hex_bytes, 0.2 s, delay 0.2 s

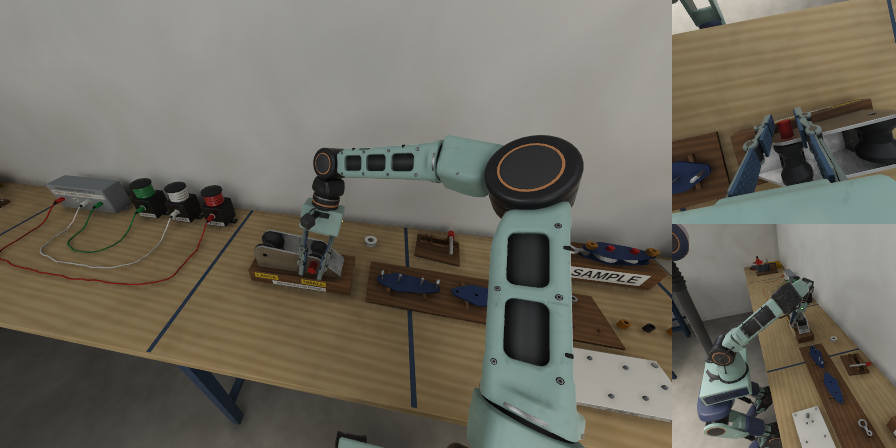R -63 514 440, -21 95 -25, -97 -16 18, 36. Base. Camera 616, 0 64 77, 100 0 0

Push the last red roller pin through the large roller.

8647E172880C7E785CBD2800800800
